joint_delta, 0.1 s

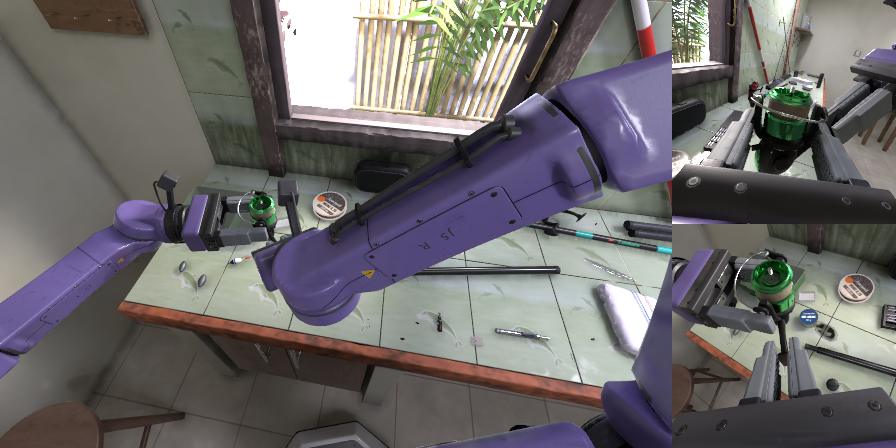R joints 148 11 57 132 53 55 99, 423 37 251, 69 26 -67, 34 -94 -2, 14. L joints 51 54 121 100 140 64 -105, 492 67 249, -6 -100 0, -100 6 1, 62. Torso joints 706. Base. Head -9 50. Camera 126 -12 657, 63 -10 -77, -15 -99 0

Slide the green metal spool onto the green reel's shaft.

R500498500499500500500499 L498502501501502501499490 B500500481
